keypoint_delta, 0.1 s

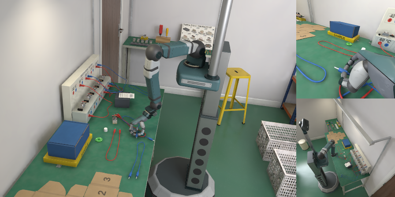R 7 1012 1392, 1 86 -52, -100 0 -3, 1, tips 18 33 107, 19 54 110, 7 44 67. Base. Camera 1824, 4 47 88, 100 -8 0

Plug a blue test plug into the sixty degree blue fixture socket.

R500488500495501499504501500t500507496i502488493m500500497 B500500500
